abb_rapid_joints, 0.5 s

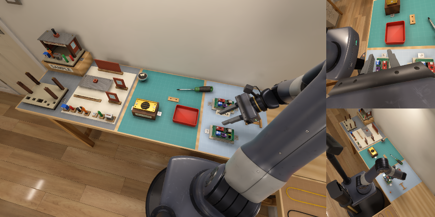R joints 25 35 105 -149 -77 -148, 350 -10 133, -24 67 -70, 96 28 -5, 40. Torso joints 547. Base. Head 14 60. Camera 6 169 706, 49 12 -86, 24 -97 0
MoveAbsJ [25.1,35.1,105.0,-148.6,-77.4,-147.8], vmax, fine, tool0;
g_MoveTo 39.9;
Set_torso [546.7];
Set_base [0.0,0.0,0.0];
Set_head [13.9,59.7];

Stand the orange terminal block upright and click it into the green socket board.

MoveAbsJ [51.5,44.6,103.9,-150.1,-75.7,-156.2], vmax, fine, tool0;
Set_base [0.0,0.1,0.0];
